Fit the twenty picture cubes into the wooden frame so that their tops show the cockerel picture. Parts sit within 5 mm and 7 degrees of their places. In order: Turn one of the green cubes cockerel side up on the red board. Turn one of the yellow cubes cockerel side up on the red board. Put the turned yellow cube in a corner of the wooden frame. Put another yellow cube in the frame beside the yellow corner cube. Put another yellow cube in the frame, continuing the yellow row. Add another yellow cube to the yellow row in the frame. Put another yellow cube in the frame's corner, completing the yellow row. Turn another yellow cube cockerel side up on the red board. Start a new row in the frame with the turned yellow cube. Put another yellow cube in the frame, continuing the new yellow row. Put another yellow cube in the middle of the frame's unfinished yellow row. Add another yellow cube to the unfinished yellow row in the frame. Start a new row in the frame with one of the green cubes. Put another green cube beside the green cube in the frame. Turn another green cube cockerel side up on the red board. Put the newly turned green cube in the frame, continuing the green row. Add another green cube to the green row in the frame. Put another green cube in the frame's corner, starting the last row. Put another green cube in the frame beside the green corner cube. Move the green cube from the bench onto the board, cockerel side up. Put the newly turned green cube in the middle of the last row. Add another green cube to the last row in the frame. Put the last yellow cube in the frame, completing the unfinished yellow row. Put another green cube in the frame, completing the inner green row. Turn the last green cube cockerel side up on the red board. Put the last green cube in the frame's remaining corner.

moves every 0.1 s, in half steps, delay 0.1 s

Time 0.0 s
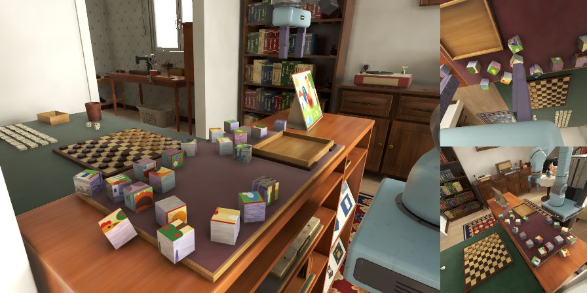C520 R532504410500600501437501422072e599429371

hold
R507500505500502500500
R516500513500504500500
R535500525500508502500
R553500540498514502500
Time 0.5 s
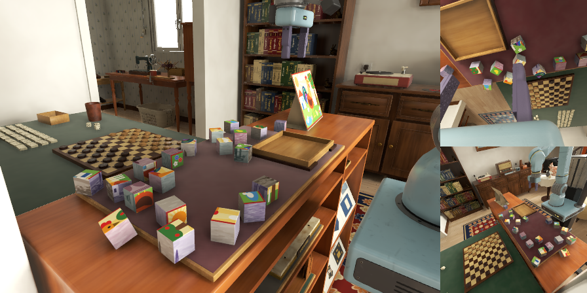C520 R534504412500600501436501423072e600429371

R575500556498518500500
R589500568500522500500
R598500573500524500500
R600500576500524498500
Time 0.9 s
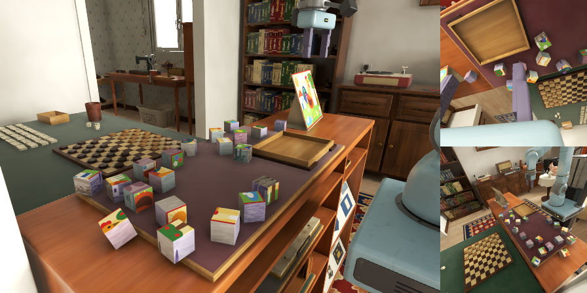C520 R551504425499600500425499434072e605429369

R589500570500522498500
R574500558502520500500
R558500543502516500500
R538500530500510498500
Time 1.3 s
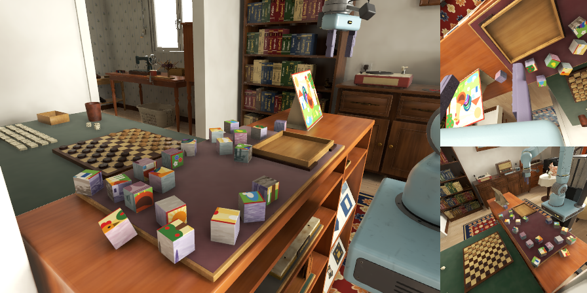C520 R568504438499600500416499445072e607429370

R520500517
hold
R502500500
hold
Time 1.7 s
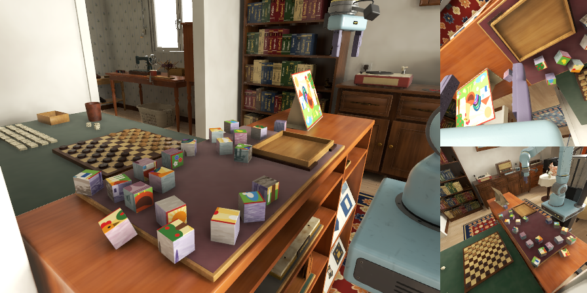C520 R574504442500600500414500449072e607429371

hold
R495502493502500500500
R487504480504498503497
R474510458505496505500
R459516437509494505495
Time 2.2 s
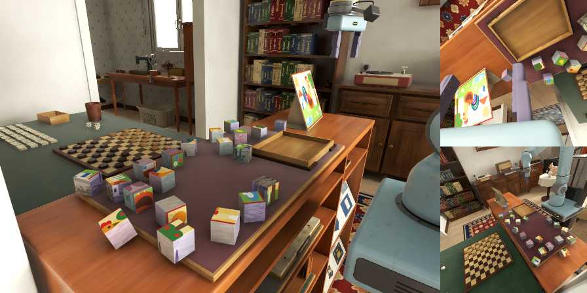C520 R572505439499600502415500448069e608429370

R445518419513494508500
R437522406515492510497
R436524401515490510500
R436526401515490510497
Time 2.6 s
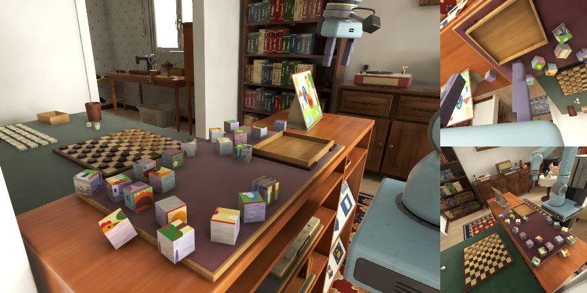C520 R559510421492599511418500443063e615430361

R436530401515492510500
R438536404514492512500
R439542408512492512500
R439548408512492512495
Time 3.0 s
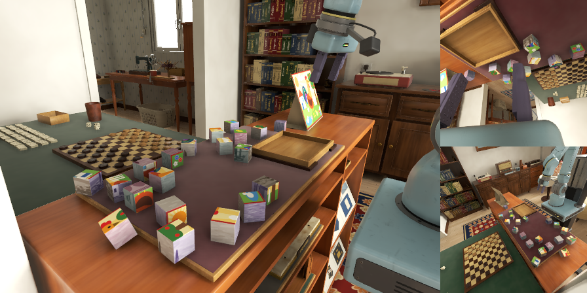C520 R545517400483596522422500438060e619431355

R442548415513492510500
R449544424511492510500
R452540430509492509500
R459534439507494507500
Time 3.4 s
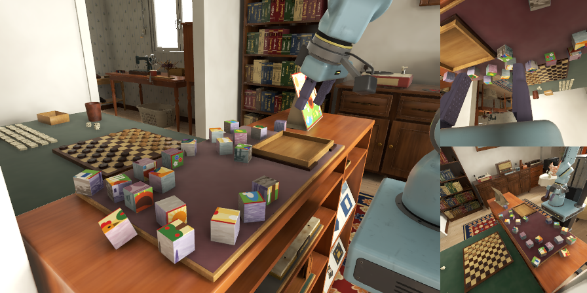C520 R534527381474592529425500433055e612430356

R462532444507494507500
R465528450507496507497
R472522459505496507500
R480516473
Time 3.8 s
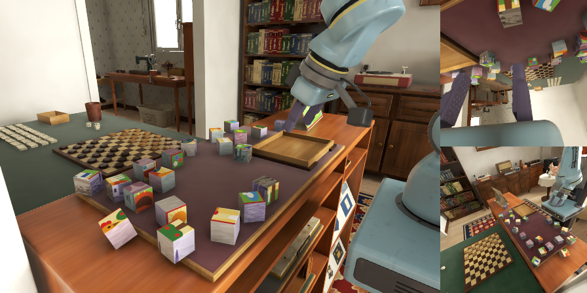C520 R525533369469589533428500430053e599429364

R492508487
R496502497500500502500
hold
hold
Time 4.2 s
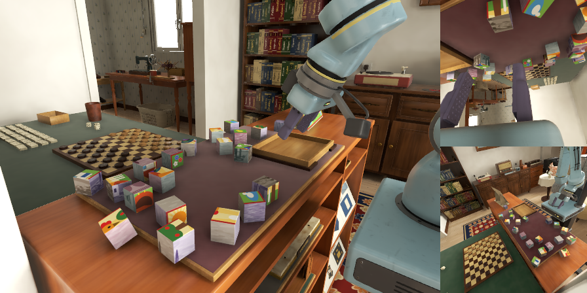C520 R524535367467588533429499430052e593430369

hold
hold
R500502500
R500512500e500512500
R500526500e500526498
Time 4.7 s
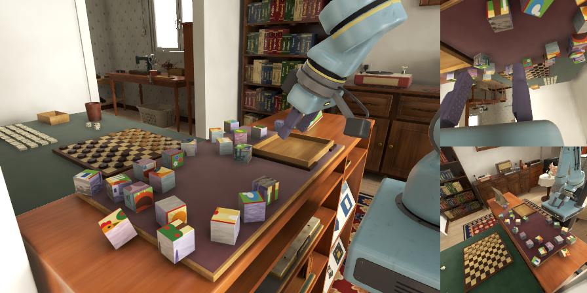C520 R524535367467588533429499430052e593430369

R500540500e496538501
R500550500e486542510
R500550500e488544510
R500546498e495544503
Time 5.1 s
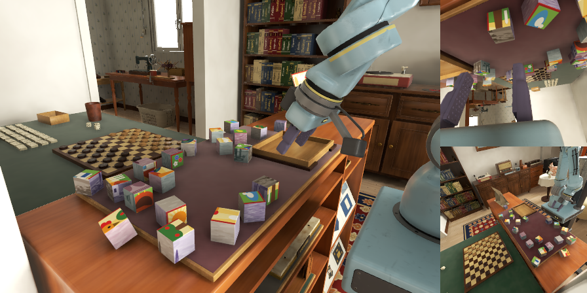C520 R524543367467588533429499430052e591437370

R500542498e500542500
R500536500e505540497
R500538502e502540498
R500540500e500542500
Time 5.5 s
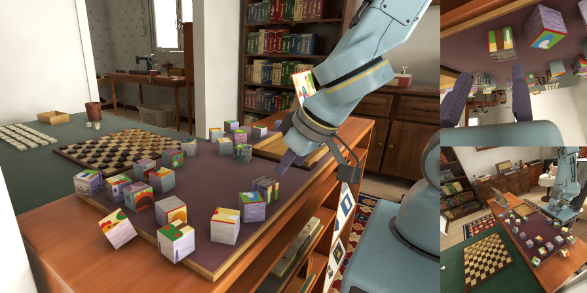C520 R524553367467588533429499430052e591447370

R500534500e507540493
R500520500e516532486
Re511514492
hold
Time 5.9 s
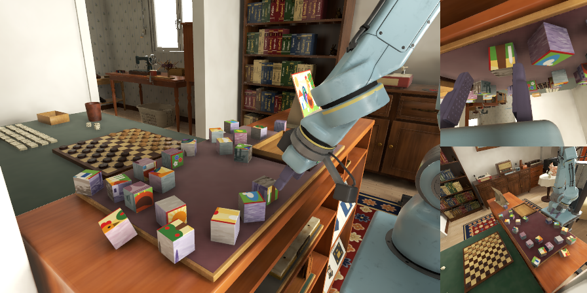C520 R524560367467588533429499430052e593455369

hold
hold
hold
R497504504
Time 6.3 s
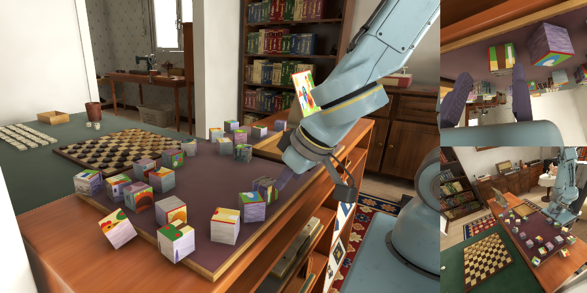C520 R523560367467588533429499430052e593455369

R493508507502500498500
R484516514
R477520521
R474524524
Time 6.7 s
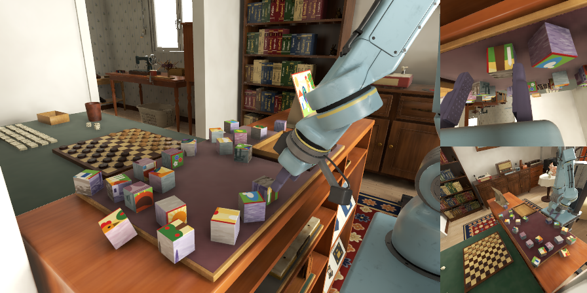C520 R522561368467588534429501430052e589456372

R476522523
R481518519
R488512512500500500480
R497504508
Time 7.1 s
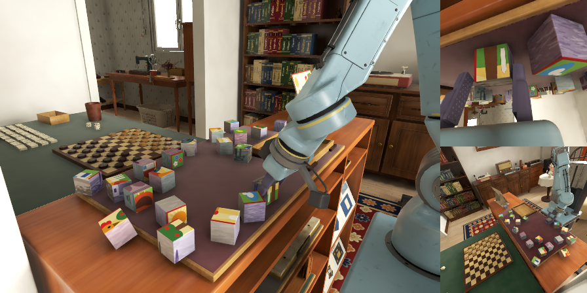C520 R517566373467588534429501430052e580458379

R501500504
hold
hold
R500490500
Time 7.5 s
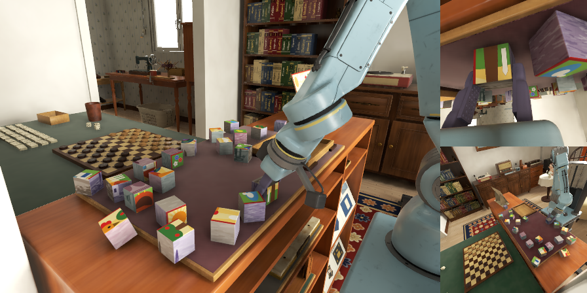C520 R516567374467588534429501430039e579459380

R500478500500500500490
R500458500
R500442498
R500440498
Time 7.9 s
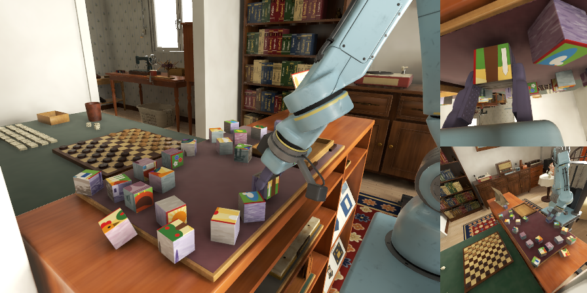C520 R516563374467588534429501430039e585457377

R500452502496500497500
R503474509486502486500
R506492515475502476500
R505500519470500471500e484504542
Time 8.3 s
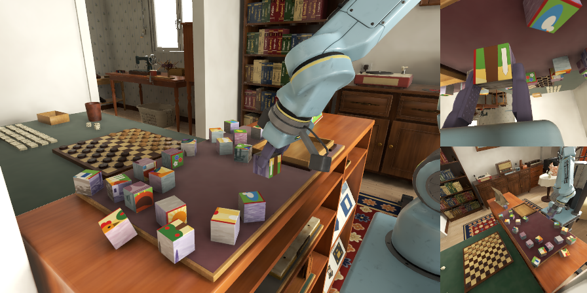C520 R517551375471591530428501430039e595455369

R508500517468500469500e475508561
R511504524457502461500e461516587
R514508530445502449500e442528607
R515510535440502442500e428542615
